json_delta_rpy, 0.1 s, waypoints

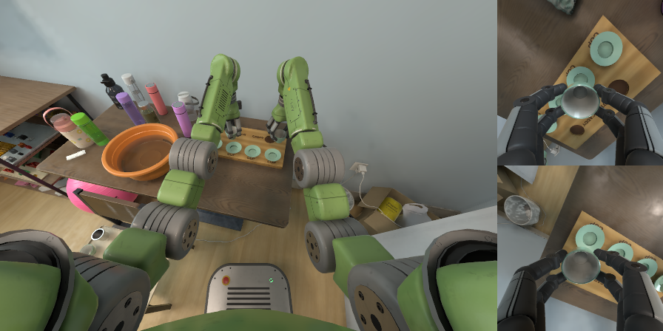R 641 -136 892, 0 0 -100, -29 96 0, 38, tips 18 -26 147, 18 28 147, -18 28 146, -18 -26 146. L 663 74 890, 0 0 -100, 93 38 0, 38, tips 19 27 146, 18 -27 146, -18 -26 146, -18 27 146. Base. Head 0 53. Camera 109 0 1384, 60 0 -80, 0 -100 0

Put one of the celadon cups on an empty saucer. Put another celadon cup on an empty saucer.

{"right": {"position": {"x": -9.4, "y": 7.3, "z": -19.6}, "rotation": {"roll": 0.3, "pitch": -0.1, "yaw": -2.8}, "grip": 0.18, "thumb": {"thumb_x": 0.2, "thumb_y": 10.6, "thumb_z": -3.4}, "index": {"index_x": 1.0, "index_y": -14.8, "index_z": -3.9}, "middle": {"middle_x": 1.0, "middle_y": -14.9, "middle_z": -3.9}, "ring": {"ring_x": 1.0, "ring_y": 12.1, "ring_z": -3.1}}, "left": {"position": {"x": 0.1, "y": -0.4, "z": -18.4}, "rotation": {"roll": 0.1, "pitch": -0.3, "yaw": -0.3}, "grip": 0.18, "thumb": {"thumb_x": -0.2, "thumb_y": -8.9, "thumb_z": -2.4}, "index": {"index_x": 0.0, "index_y": 13.5, "index_z": -3.7}, "middle": {"middle_x": 0.0, "middle_y": 12.5, "middle_z": -3.4}, "ring": {"ring_x": 0.0, "ring_y": -13.1, "ring_z": -3.4}}, "base": {"forward": -0.1, "left": 0.1, "turn_left": -0.1}, "head": {"pan": -0.5, "tilt": 0.1}}
